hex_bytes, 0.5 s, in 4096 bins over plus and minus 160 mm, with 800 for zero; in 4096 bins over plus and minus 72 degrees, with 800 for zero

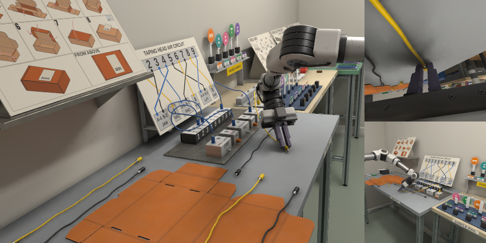R 295 438 1041, 6 71 -70, 100 -1 8, 11. Base. Camera 458, -3 30 95, 100 9 0

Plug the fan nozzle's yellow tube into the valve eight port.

6E66FE3D37EA9A27E6FFE800800800
